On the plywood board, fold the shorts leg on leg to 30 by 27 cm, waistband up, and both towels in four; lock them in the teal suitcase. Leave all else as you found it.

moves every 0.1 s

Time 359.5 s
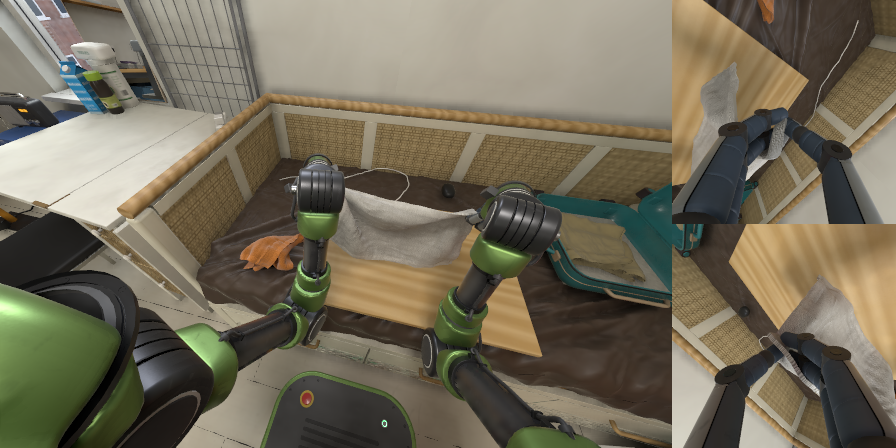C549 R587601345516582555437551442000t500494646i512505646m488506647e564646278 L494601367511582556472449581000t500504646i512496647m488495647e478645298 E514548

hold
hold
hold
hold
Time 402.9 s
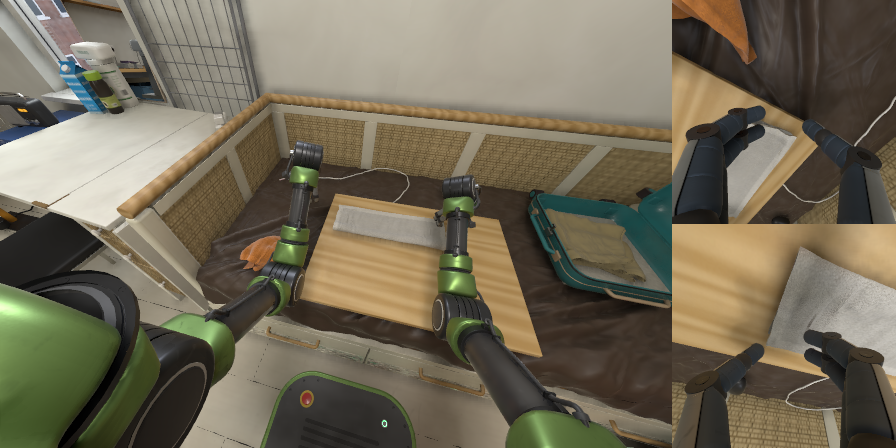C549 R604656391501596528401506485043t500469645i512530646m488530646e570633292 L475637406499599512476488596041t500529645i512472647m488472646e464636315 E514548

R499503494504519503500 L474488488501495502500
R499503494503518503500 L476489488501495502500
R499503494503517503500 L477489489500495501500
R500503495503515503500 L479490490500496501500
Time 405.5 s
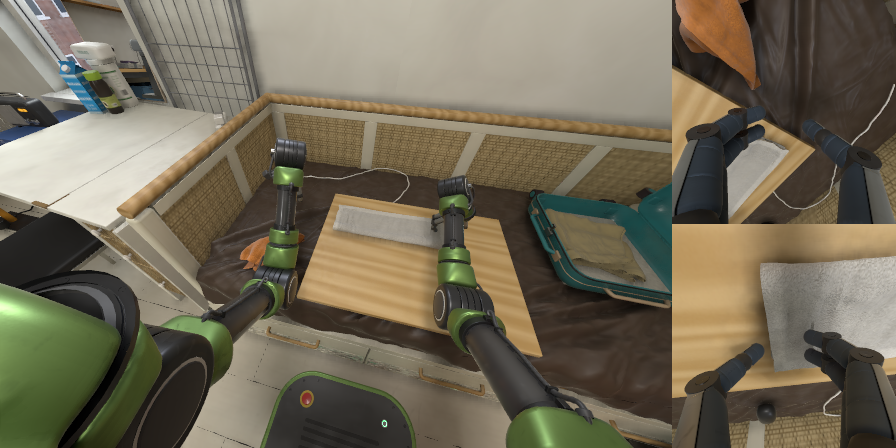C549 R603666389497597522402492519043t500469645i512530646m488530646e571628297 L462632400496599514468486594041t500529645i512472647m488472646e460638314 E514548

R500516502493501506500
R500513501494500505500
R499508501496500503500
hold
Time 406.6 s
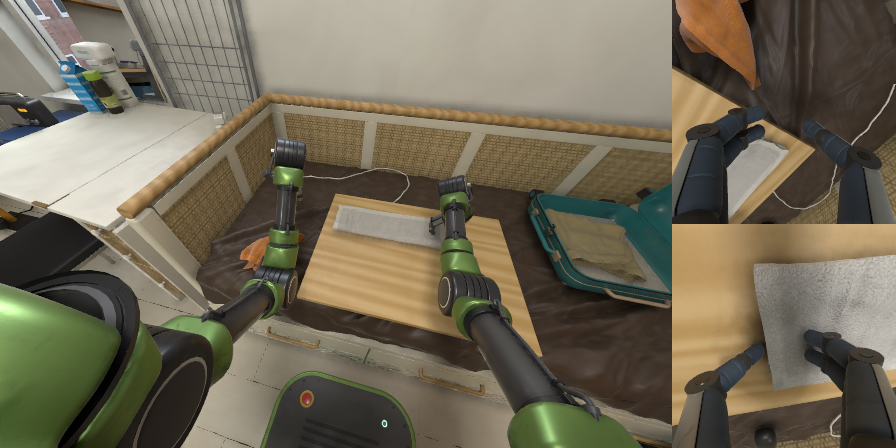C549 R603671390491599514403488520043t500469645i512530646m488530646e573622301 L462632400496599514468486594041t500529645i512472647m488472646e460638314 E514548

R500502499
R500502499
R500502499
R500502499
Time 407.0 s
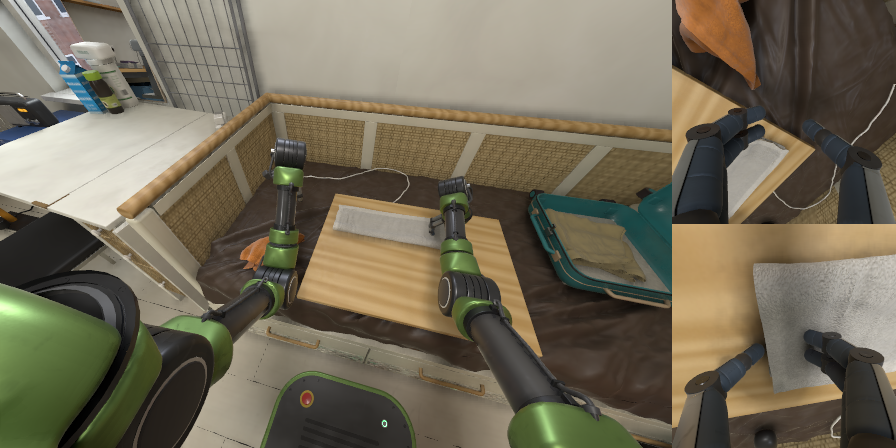C549 R603672390491599514403488520043t500469645i512530646m488530646e573622301 L462632400496599514468486594041t500529645i512472647m488472646e460638314 E514548

R500503499
hold
R500502499
R499501499
hold
Rt500498501
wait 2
Rt500504500i500495500m500495500
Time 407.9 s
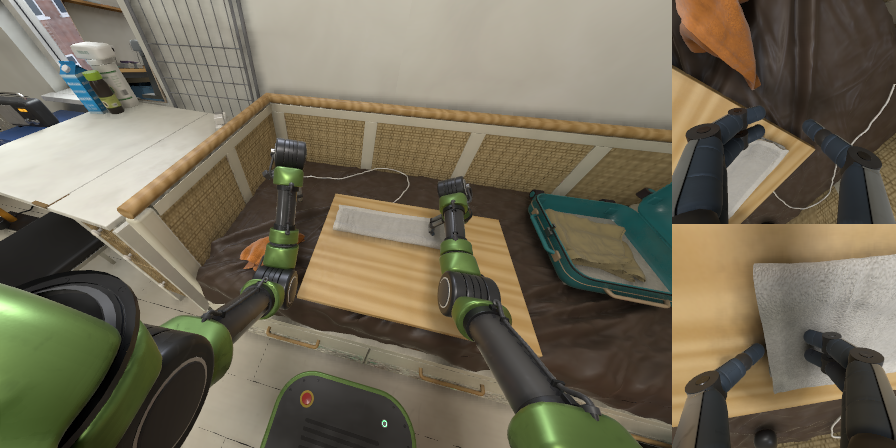C549 R603672390491599514403488520043t500469645i512530646m488530646e573622301 L463632400496599514468486594041t500529645i512472647m488472646e460638314 E514548

R500502499t500505500
hold
Rt500505500i500495500m500495500
Rt500505500i500495500
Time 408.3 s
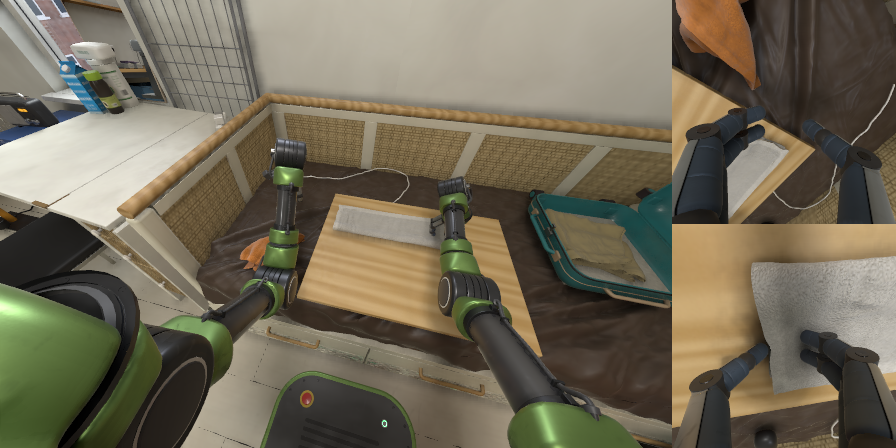C549 R603672390491599514403488520034t500474645i512526647m488524646e573622301 L463632400496599514468486594041t500529645i512472647m488472646e460638314 E514548

Rt500505500m500495500
Rt500505500i500495500m500495500
Rt500505500i500495500m500495500
Rt500505500i500495500m500495500
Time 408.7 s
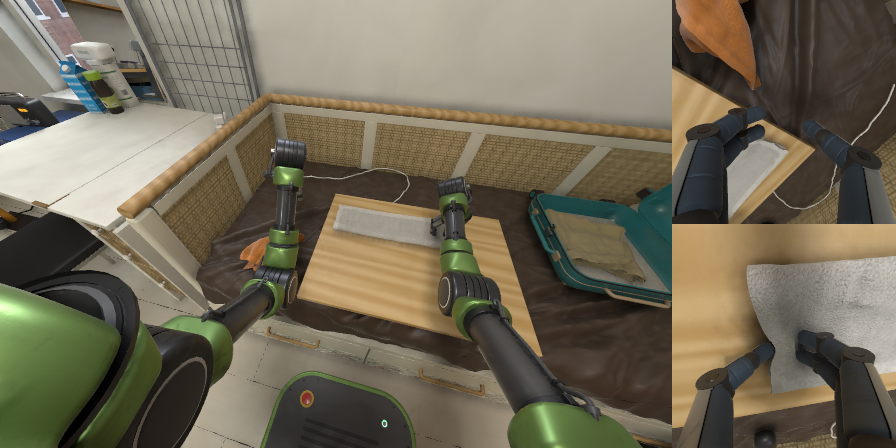C549 R603672390491599514403488520025t500480645i512523647m488520647e573622301 L463632400496599514468486594041t500529645i512472647m488472646e460638314 E514548

Rt500505500i500494500m500495500
Rt500505500m500495500
Rt500505500i500499500m500494500
Rt500506499i500499499m500494499
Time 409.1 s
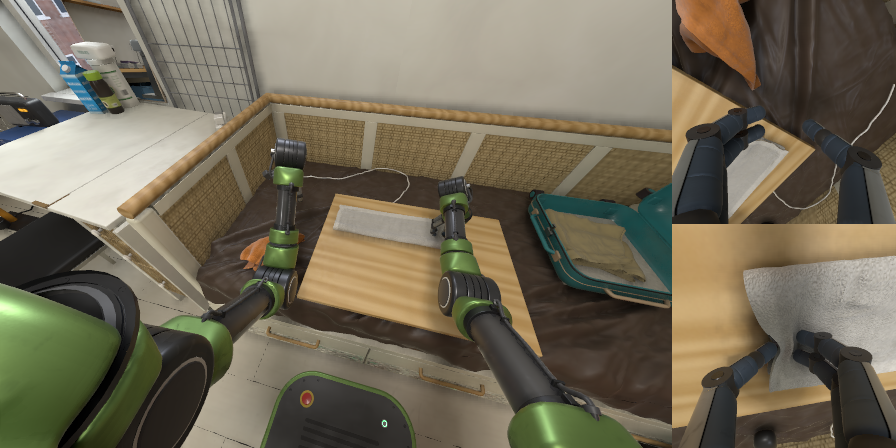C549 R603672390490598514403488520018t500484646i512522647m488516647e573622301 L463632400496599514468486594041t500529645i512472647m488472646e460638314 E514548

Rt500506499m500493499
Rt500506500
Rm500493499
Rt500505500
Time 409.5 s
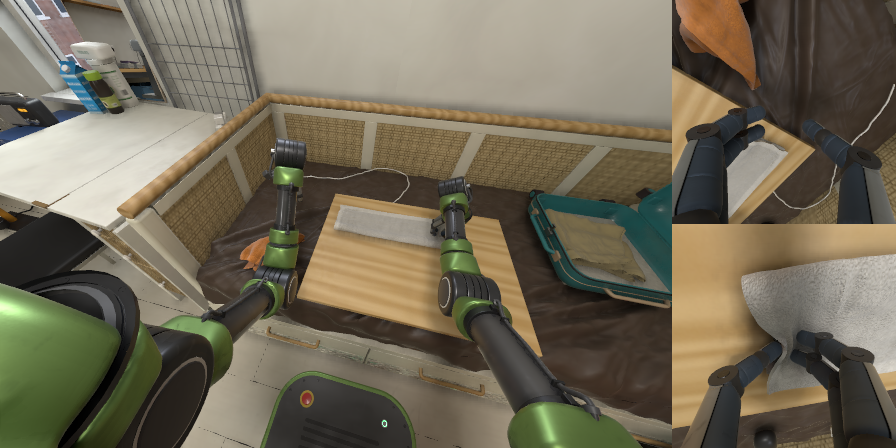C549 R603672390491599514403488520011t500489646i512522646m488513647e573622301 L463632400496599514468486594041t500529645i512472647m488472646e460638314 E514548

Rt500506499i500500501m500494499
Rt500506499m500498499
Rt500506499
Rt500504500
Rt500511494i500491497m500489496
Rt500521488i500482494m500480492
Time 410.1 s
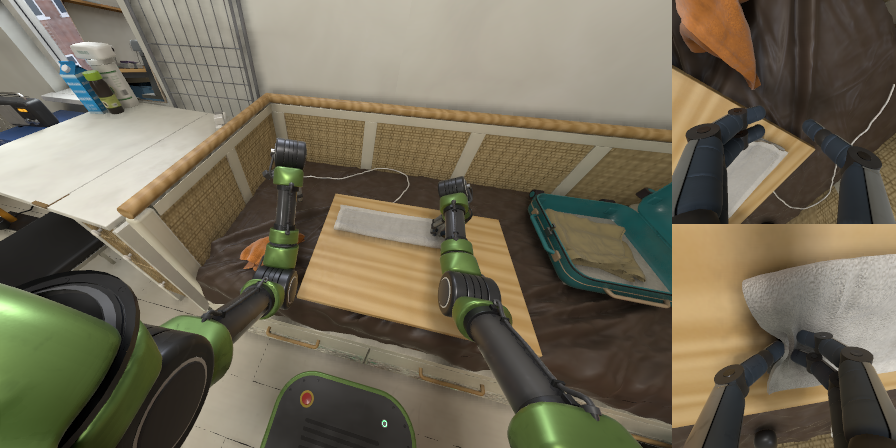C549 R603672390491599514403488520007t500494646i512521647m488514647e573622301 L463632400496599514468486594041t500529645i512472647m488472646e460638314 E514548

Rt500528481i500475490m500473487
Rt500525483i500479491
Ri500481492
Rt500523485m500475488
hold
Ri500482492
hold
R500502499
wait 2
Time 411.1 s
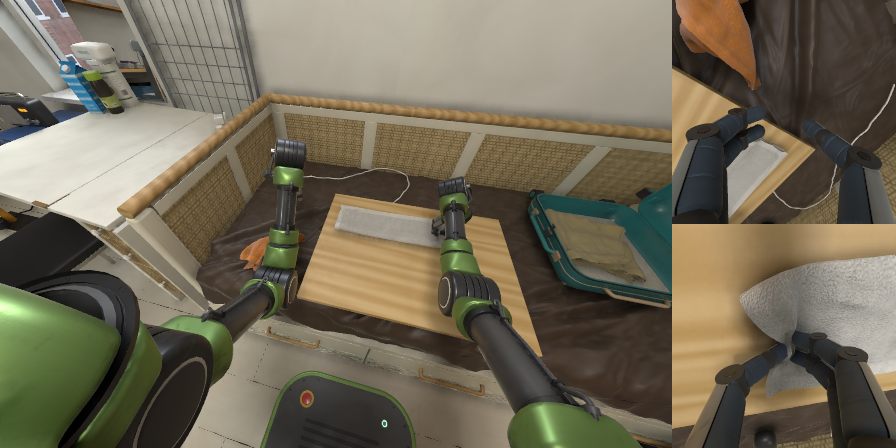C549 R603672390491599514403488520000t500498643i512516645m488512647e573622301 L463632400496599514468486594041t500529645i512472647m488472646e460638314 E514548

hold
hold
hold
hold
hold
R500503499
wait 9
R499496498
R498490498501500499500
R496484499502499498500
R495479499503499498500
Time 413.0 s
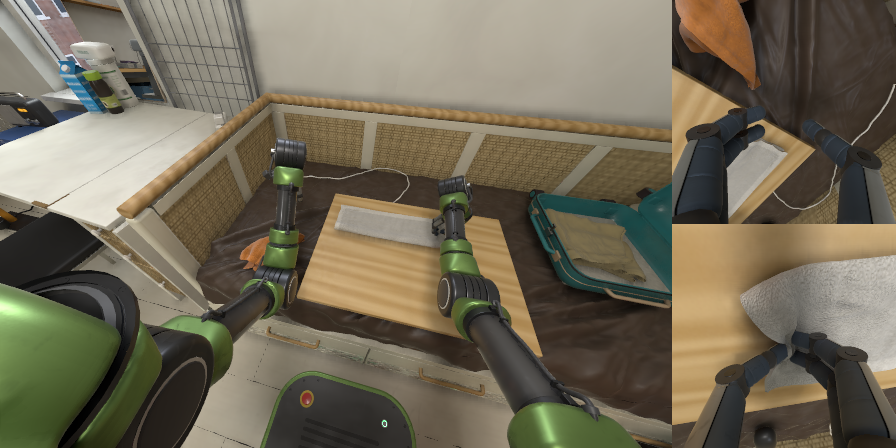C549 R603671390491598515403488520000t500498643i512515645m488512647e572623300 L462632400496599513468486594041t500529645i512472647m488472646e460638314 E514548

R493476500504499498500
R492474500504499498500
R490474501504499497500
R489473501504499497500
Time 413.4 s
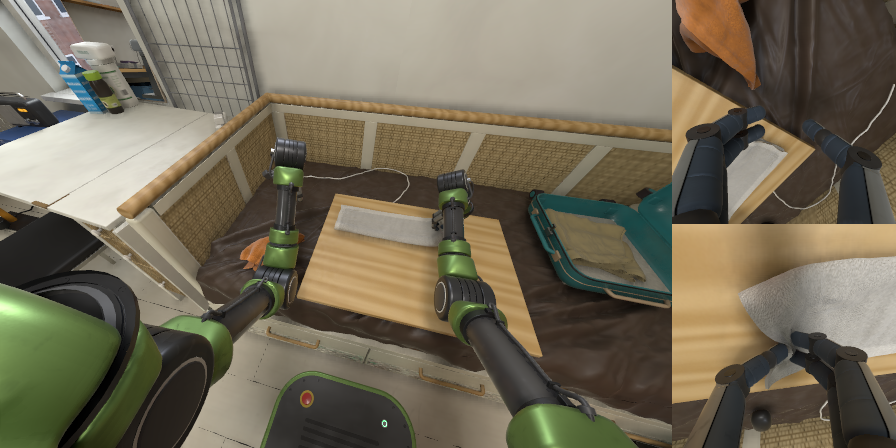C549 R600663390494598519402490519000t500498643i512515645m488512647e571625299 L462632400496599514468486594041t500529645i512472647m488472646e460638314 E514548

R487472501504499497500
R486472501504499498500
R483471502505499498500
R481470503505499499500
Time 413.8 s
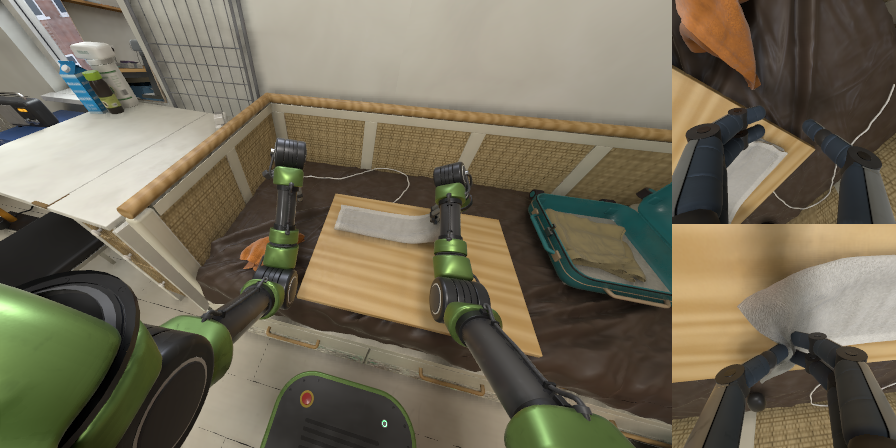C549 R596655391496597523402492517000t500498643i512515645m488512647e568626299 L462632400496599513468486594041t500529645i512472647m488472646e460638314 E514548

R478470504505499499500
R476470504505499499500
R475472504505499498500
R473474504505499498500
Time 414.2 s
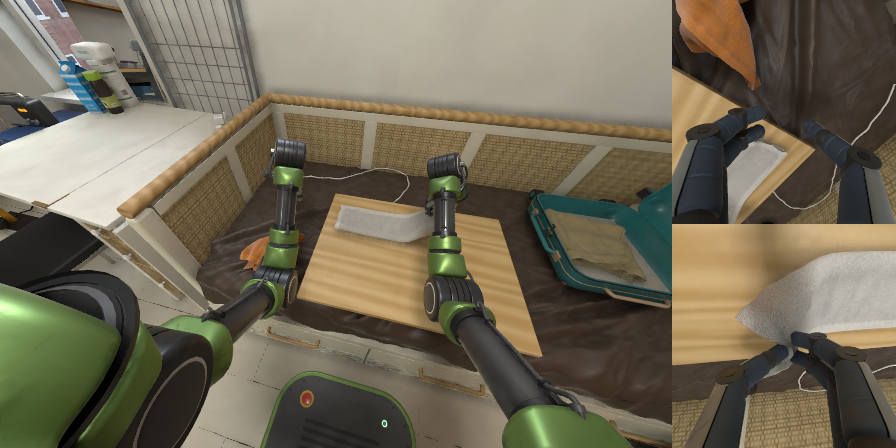C549 R589645392497596529402492516000t500498643i512515645m488512647e564625300 L462632400496599513468486594041t500529645i512472647m488472646e460638314 E514548

R472477504505499498500
R472481505505499499500
R472484505505499499500
R472486505504498499500
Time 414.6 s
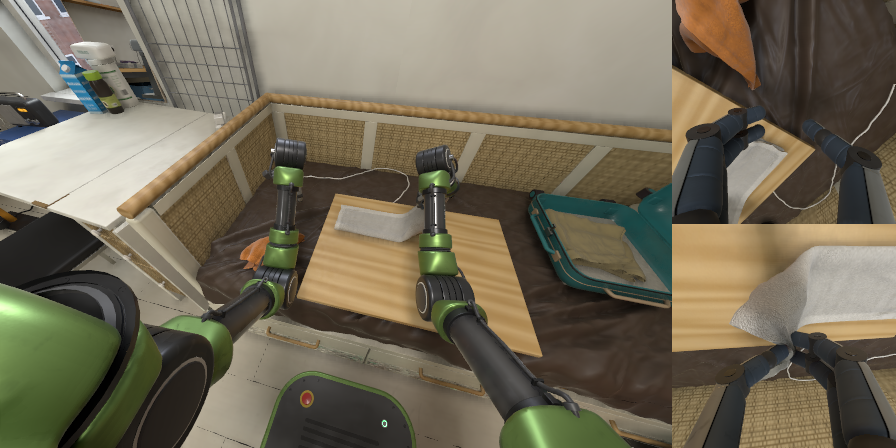C549 R580638394499594534401493514000t500498643i512515645m488512647e560625301 L463632400496599513468486594041t500529645i512472647m488472646e460638314 E514548

R472488505503498499500
R472489505503498500500
R473491505503499500500
R474492505503499500500
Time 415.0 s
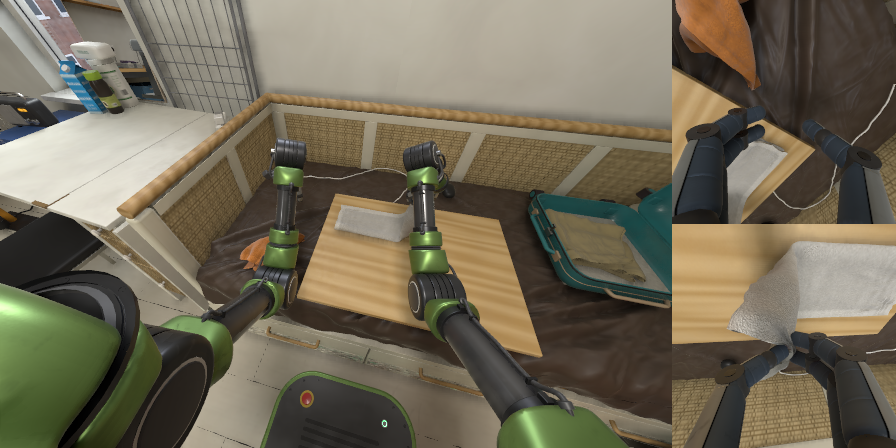C549 R571635396498593538401494512000t500498643i512515645m488512647e555624302 L463632400496599513468486594041t500529645i512472647m488472646e460638314 E514548

R475493505503499500500
R476494505
R477495504502499500500
R480496504502499500500
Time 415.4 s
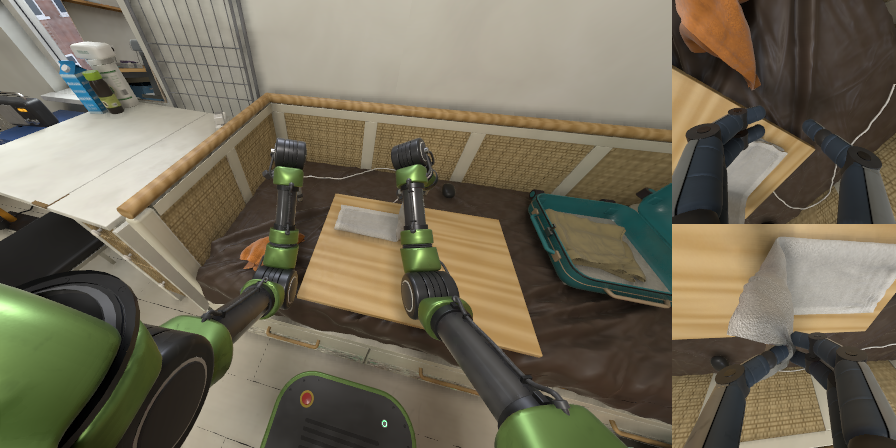C549 R564633398498592540401493511000t500498643i512515645m488512647e551623302 L463632400496599513468486594041t500529645i512472647m488472646e460638314 E514548

R486498502
hold
hold
hold
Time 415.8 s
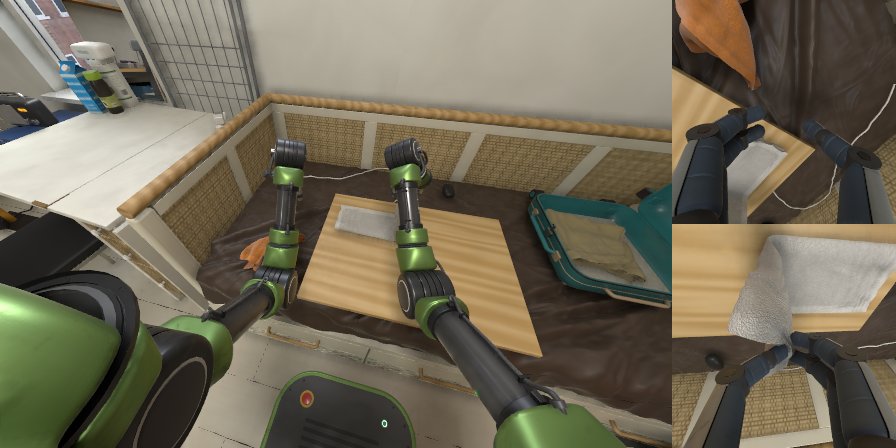C549 R559633399498591541401493510000t500498643i512515645m488512647e550622302 L463632400496599513468486594041t500529645i512472647m488472646e460638314 E514548

hold
hold
R501499499
R502499499
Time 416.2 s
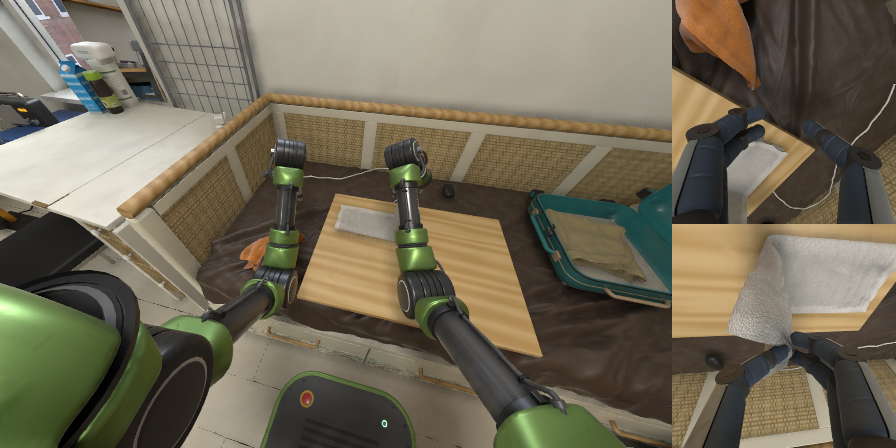C549 R559633399498591541401493510000t500498643i512515645m488512647e550622302 L463632400496599513468486594041t500529645i512472647m488472646e460638314 E514548

hold
hold
hold
hold
R495500500
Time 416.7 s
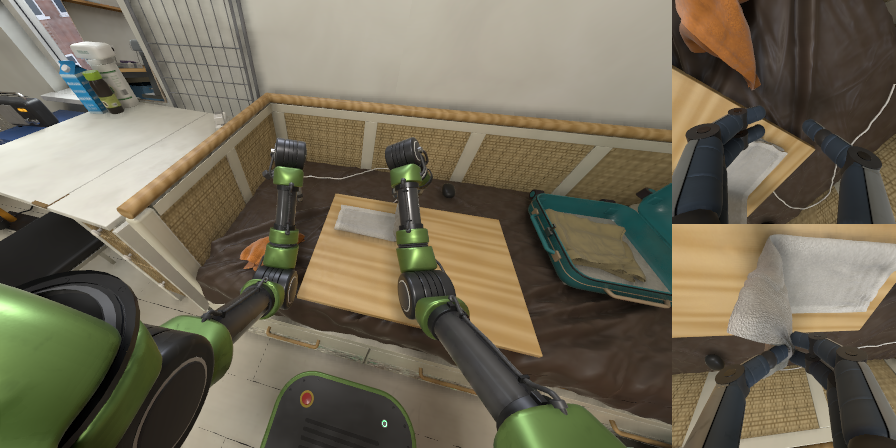C549 R560633399498591541401493510000t500498643i512515645m488512647e550622302 L463632400496599513468486594041t500529645i512472647m488472646e460638314 E514548

R490500501
R485501502
R482502503
R480503504500499499500
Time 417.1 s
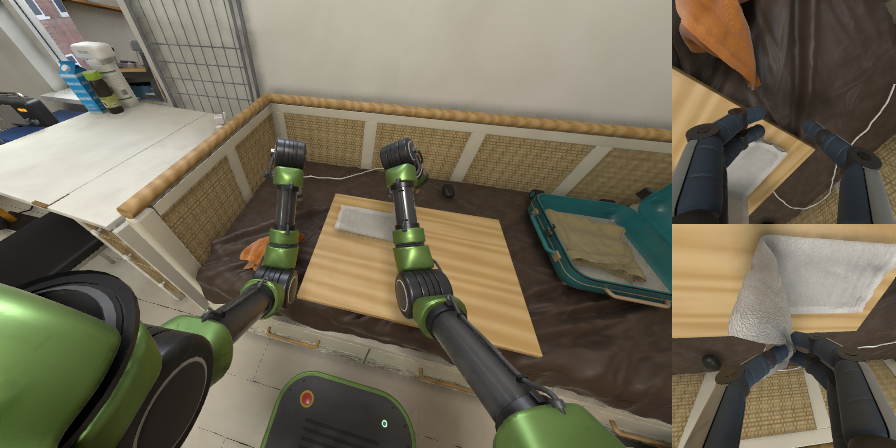C549 R556633399498591541401493510000t500498643i512515645m488512647e548622303 L463632400496599513468486594041t500529645i512472647m488472646e460638314 E514548

R478503505
R477504505
R476505505
R476507505
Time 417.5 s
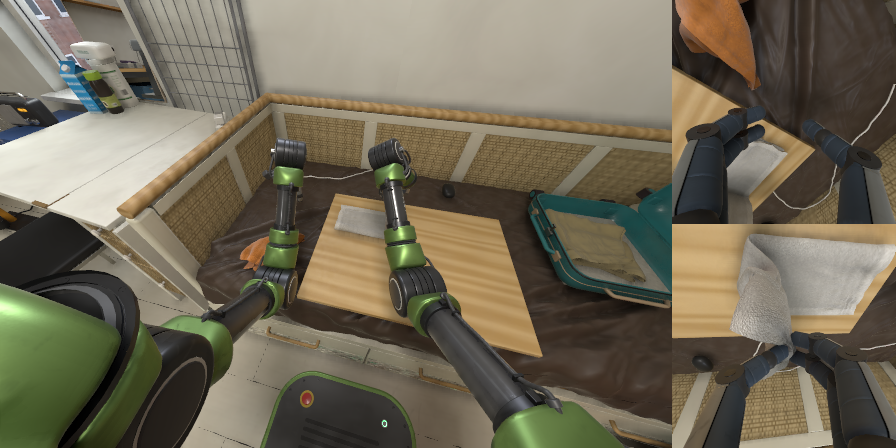C549 R549635401499591541401494509000t500498643i512515645m488512647e544620303 L463632400496599513468486594041t500529645i512472647m488472646e460638314 E514548

R475508505
R474509505501499500500
R474509505
R474510505
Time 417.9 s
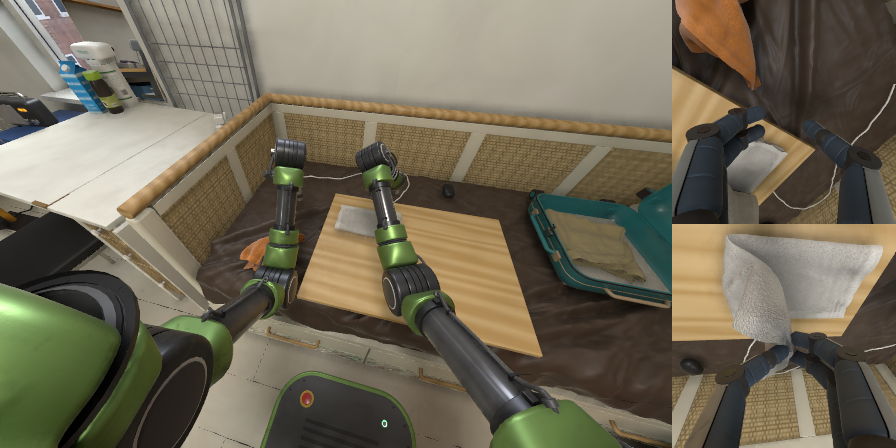C549 R541637403499591541401494509000t500498643i512515645m488512647e540619303 L463632400496599513468486594041t500529645i512472647m488472646e460638314 E514548

R475512505
R475515505
R476517505500501500500
R477519505
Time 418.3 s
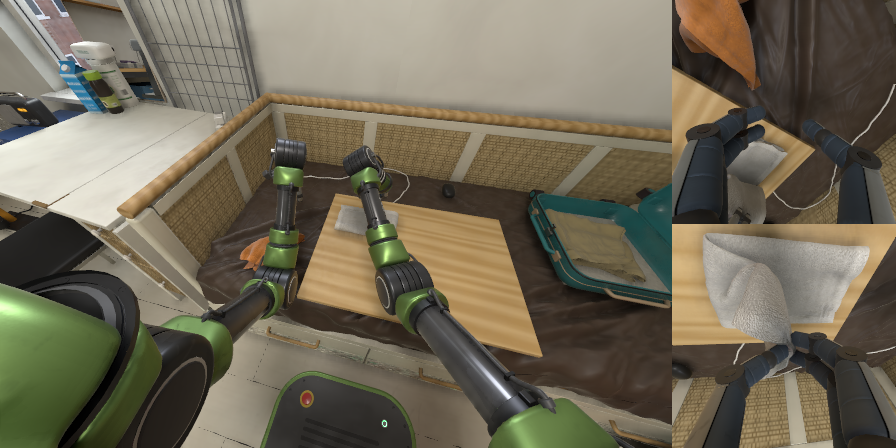C549 R532643405499591541401494509000t500498643i512515645m488512647e536617304 L463632400496599513468486594041t500529645i512472647m488472646e460638314 E514548

R477519505
R479520505
R480520505
R482520504500501501500
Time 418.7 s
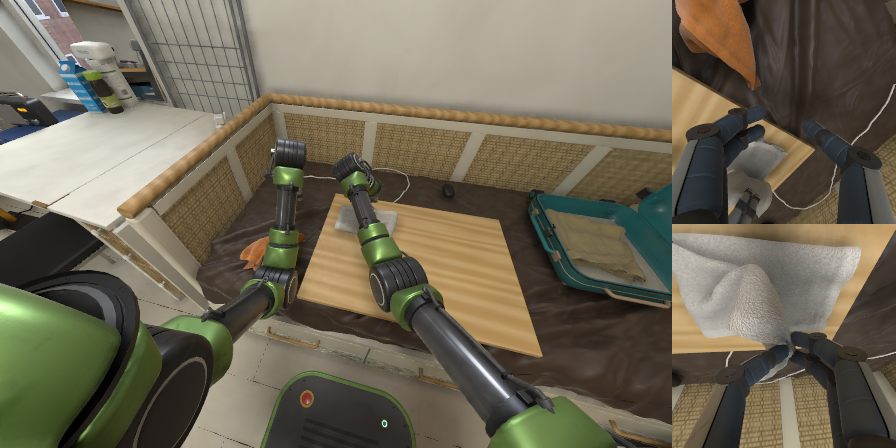C549 R526648407499591541401495510000t500498643i512515645m488512647e533614305 L463632400496599513468486594041t500529645i512472647m488472646e460638314 E514548

R483519503
R485519503
R487518502500501500500
R488517502
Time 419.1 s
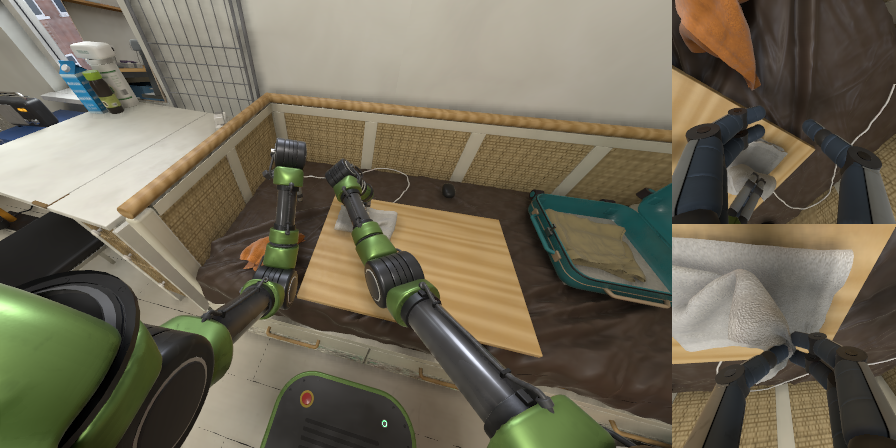C549 R520656409499591541401494511000t500498643i512515645m488512647e530610306 L463632400496599513468486594041t500529645i512472647m488472646e460638314 E514548

R489516502
R491515502501501500500
R493513501
R496509500
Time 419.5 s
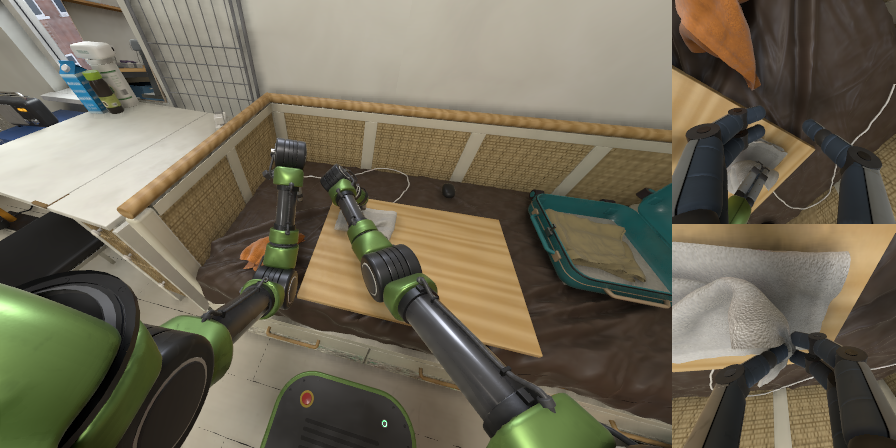C549 R516661410500591541401494512000t500498643i512515645m488512647e528606307 L463632400496599513468486594041t500529645i512472647m488472646e460638314 E514548

hold
hold
hold
R500499498
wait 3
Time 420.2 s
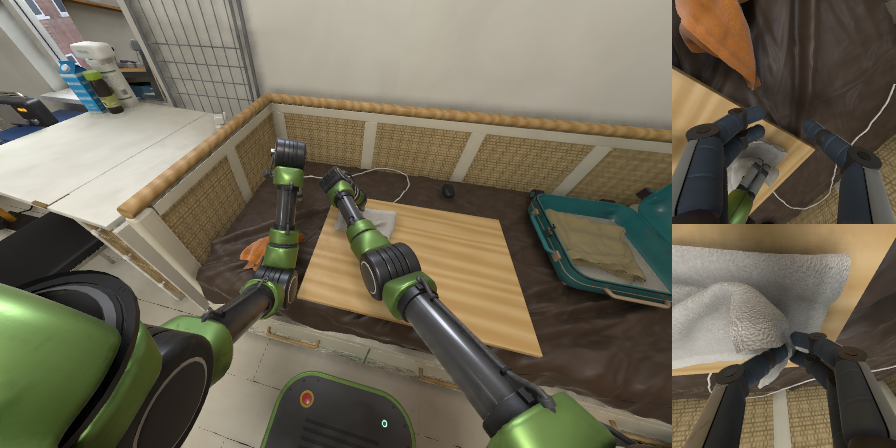C549 R516662410500591541401494512000t500498643i512515645m488512647e528605307 L463632400496599513468486594041t500529645i512472647m488472646e460638314 E514548

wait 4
Rt500519488i500485494m500479490
Rt500501497i500496498m500493496
Rt500481502i500508501m500510500
R500499498t500474503i500513502m500516500
Rt500473502i500514502m500518500
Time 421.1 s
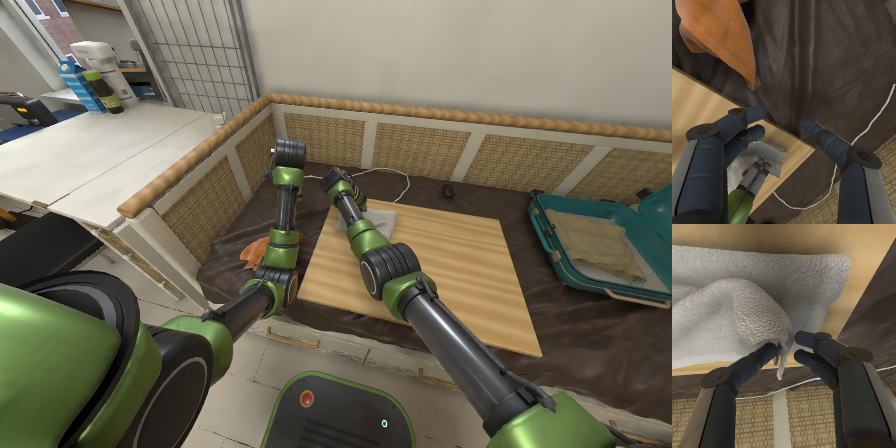C549 R516662410500591542401494512026t500479645i512523646m488521647e528605307 L463632400496599513468486594041t500529645i512472647m488472646e460638314 E514548

Rt500485501i500508501m500511500
Rt500495500m500504500
Rt500501500
hold
R500498499
R499498499500500501500
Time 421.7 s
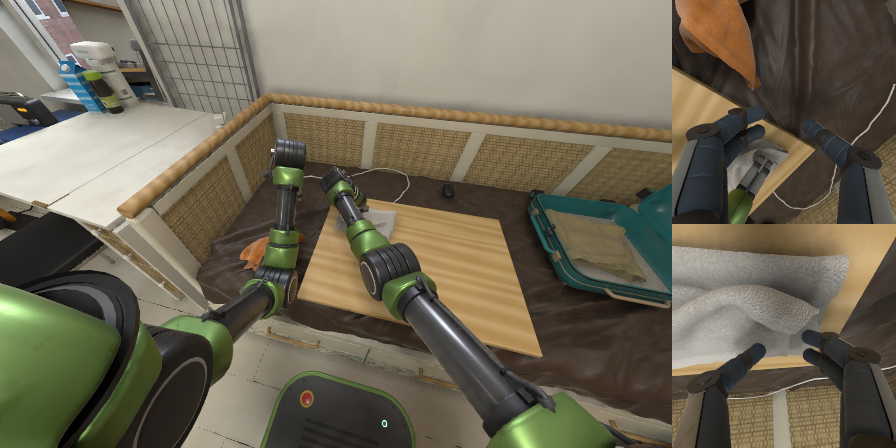C549 R515663410500591542401494512040t500471645i512528647m488528646e528605307 L463632400496599513468486594041t500529645i512472647m488472646e460638314 E514548

R497498499501499502500
R494499500501498503500
R492499500502498503500
R489499501502498503500
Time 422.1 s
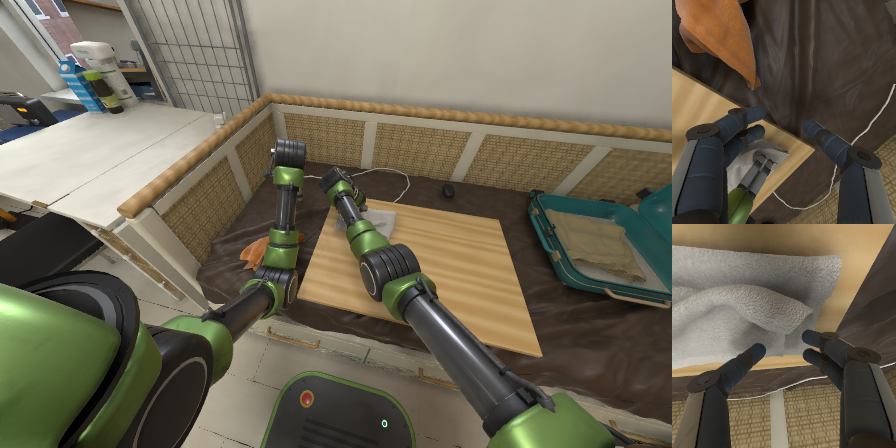C549 R514662410497591542401492510040t500471645i512528647m488528646e527606307 L463632400496599513468486594041t500529645i512472647m488472646e460638314 E514548

R487499501503498503500
R487498501503497503500
R488498501502497504500
R490498501502498504500
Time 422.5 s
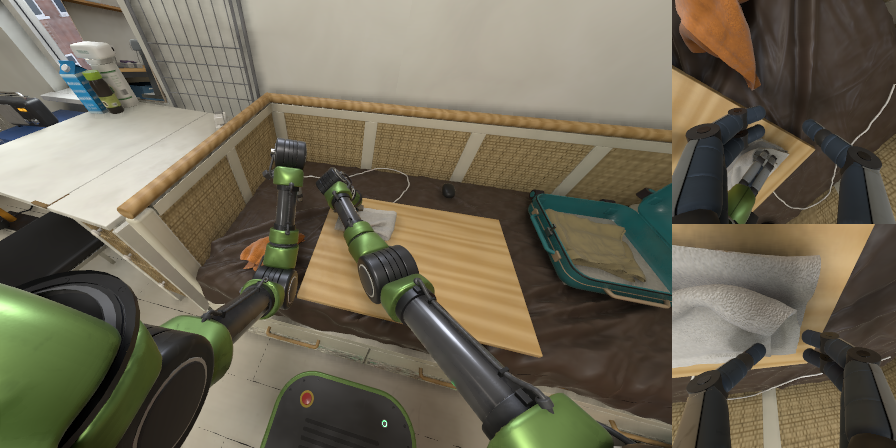C549 R509662411493589545401488507040t500471645i512528647m488528646e527607306 L463632400496599513468486594041t500529645i512472647m488472646e460638314 E514548

R492498501502498504500
R495496500502498503500
R498494498
R500490497
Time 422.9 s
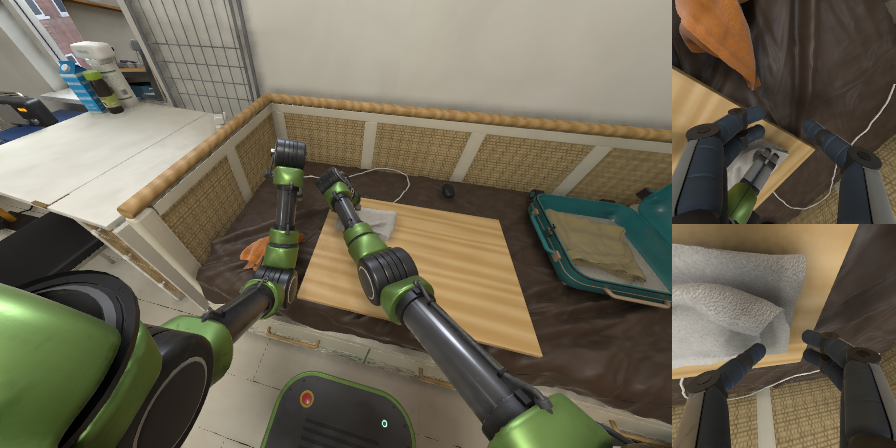C549 R507661411489588546401485505040t500471645i512528647m488528646e527608305 L463632400496599513468486594041t500529645i512472647m488472646e460638314 E514548

R500484497
R500478497
R500473496
R500469496
